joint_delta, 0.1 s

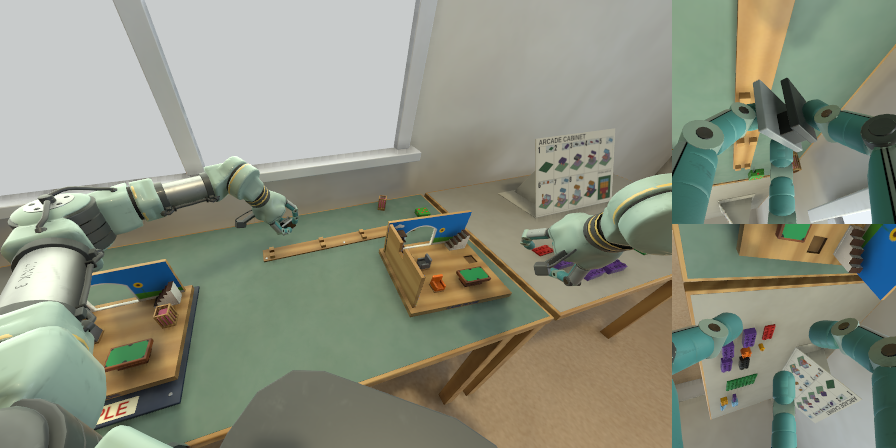R joints 105 54 -99 115 91 -88 76, 581 -279 229, 59 -4 -81, 78 28 56, 49, tips 0 -41 146, 25 15 147, -24 14 147. L joints 84 59 -88 93 -121 68 94, 614 345 123, 47 -16 -87, 26 96 -3, 23, tips 0 23 148, 15 -9 150, -14 -11 149. Torso joints 303. Base. Camera 107 27 589, 74 24 -63, 31 -95 0

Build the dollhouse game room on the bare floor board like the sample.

R499500500500499501500499t500500500i500500500m500500500 L530429483582369590745486t500489496i498507498m501505499 B500500500
